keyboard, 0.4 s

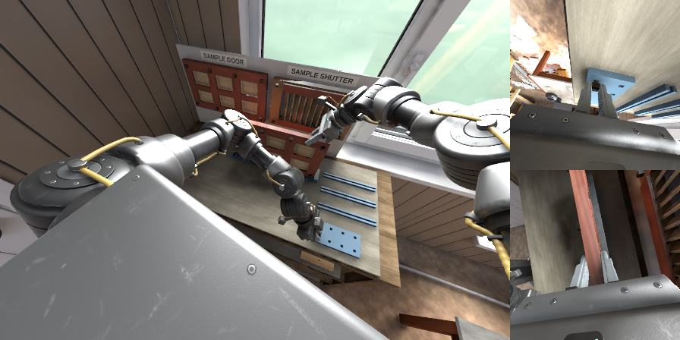R 214 471 484, -47 87 18, 36 0 93, 22. L 236 659 175, 53 82 -20, 36 -1 93, 14. Base. Head 34 54. Camera 708, 0 81 58, 100 0 0

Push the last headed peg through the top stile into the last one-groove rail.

R> x22 L> r13 x14
